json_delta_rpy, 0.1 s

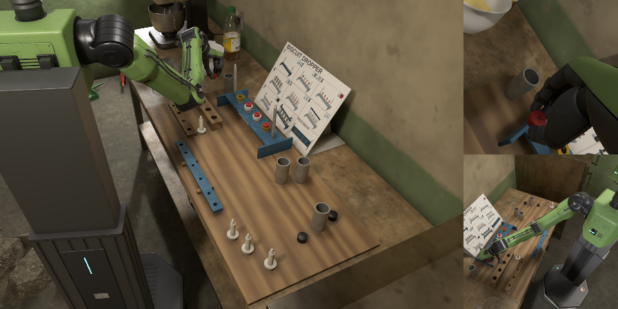R 556 -439 167, -9 -10 -99, 73 -68 1, 16, tips 15 30 124, 24 62 126, 7 62 125, -10 42 57. Base. Camera -852 -383 969, 74 -7 -66, -9 -100 0

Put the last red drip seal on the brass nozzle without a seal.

{"arm": {"position": {"x": -19.0, "y": -10.5, "z": 10.1}, "rotation": {"roll": -0.2, "pitch": 0.0, "yaw": -5.8}, "grip": 0.02}}
